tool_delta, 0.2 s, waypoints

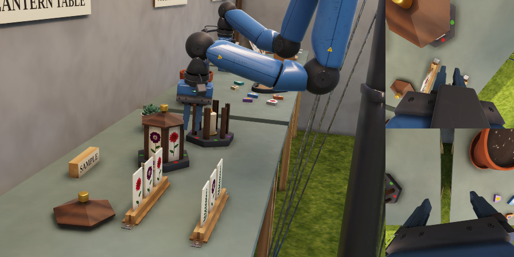R 133 323 1891, -5 100 5, 5 -5 100, 94. L 11 376 1208, -6 99 8, 100 6 -5, 20. Base. Camera 538, 1 30 95, 100 -4 0

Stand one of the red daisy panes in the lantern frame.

R499499500499500499500 L416445507494494515500 B501500500
